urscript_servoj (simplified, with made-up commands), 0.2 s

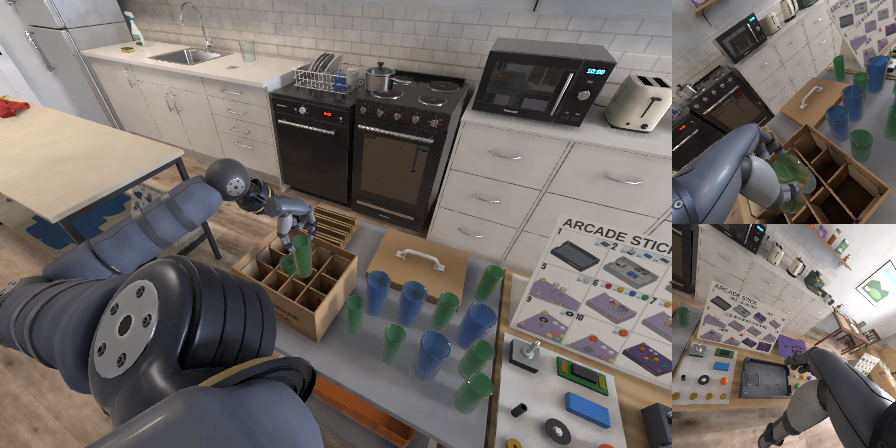R joints 109 57 -68 122 -95 100 -118, 451 -217 1270, 0 0 -100, 100 0 0, 96, tips 15 -12 123, 21 106 124, 4 106 125, -13 107 122, -28 104 102. L joints 123 135 -113 128 78 -67 7, 299 483 1014, 2 -15 -99, -99 -14 0, 23, tips 15 -20 124, 15 -73 125, 7 -45 63, -10 -42 56, -22 -42 51. Torso joints 757. Base. Head 54 42. Camera 99 68 1476, 43 60 -67, 81 -58 0
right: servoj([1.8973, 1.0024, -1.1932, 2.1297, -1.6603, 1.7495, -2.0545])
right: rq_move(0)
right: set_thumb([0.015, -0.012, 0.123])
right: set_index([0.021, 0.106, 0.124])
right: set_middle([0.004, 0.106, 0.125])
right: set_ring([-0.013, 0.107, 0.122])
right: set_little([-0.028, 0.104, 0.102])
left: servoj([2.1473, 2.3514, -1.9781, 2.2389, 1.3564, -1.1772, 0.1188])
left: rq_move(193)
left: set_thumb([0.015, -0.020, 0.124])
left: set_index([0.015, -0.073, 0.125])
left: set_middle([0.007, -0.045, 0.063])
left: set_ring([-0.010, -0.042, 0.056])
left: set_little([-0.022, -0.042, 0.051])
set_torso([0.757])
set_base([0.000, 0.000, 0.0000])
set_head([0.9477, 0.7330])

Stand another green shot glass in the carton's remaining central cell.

right: servoj([1.8978, 1.0027, -1.1928, 2.1293, -1.6594, 1.7499, -2.0551])
left: servoj([2.1101, 2.3612, -2.0573, 2.2203, 1.3133, -1.0741, 0.1019])
left: rq_move(234)
left: set_thumb([0.016, -0.034, 0.121])
left: set_index([0.016, -0.059, 0.122])
left: set_ring([-0.011, -0.043, 0.056])
left: set_little([-0.021, -0.041, 0.051])
set_base([0.000, 0.000, -0.0002])
set_head([0.9459, 0.7330])
